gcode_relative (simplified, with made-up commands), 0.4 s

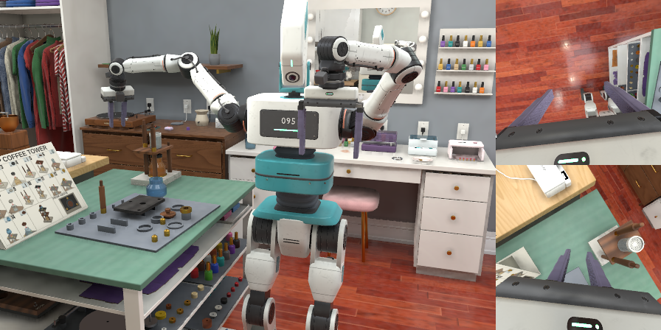R -54 -816 307, -19 -23 -95, -76 65 0, 40. L 497 195 376, 0 0 -100, 0 -100 0, 128. Base. Camera 1695 383 654, -92 -31 -25, -32 95 0

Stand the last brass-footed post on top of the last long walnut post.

T1 G91 G1 X90.4 Y14.8 Z-25.8 A-0.1 B-0.3 C-2.0 S40.0
